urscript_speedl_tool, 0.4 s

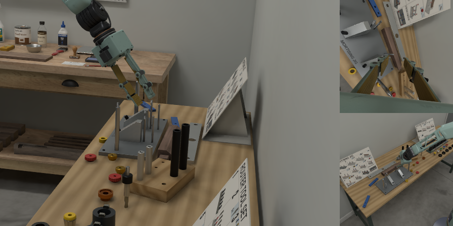R -68 514 1794, 58 79 -19, 62 -58 -53, 61. Camera 1558, 2 30 95, 100 -6 0

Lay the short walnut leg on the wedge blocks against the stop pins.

speedl(in_tool([0.034, 0.075, 0.027, 0.12, -0.31, -0.43]), a=5)
rq_move(167)
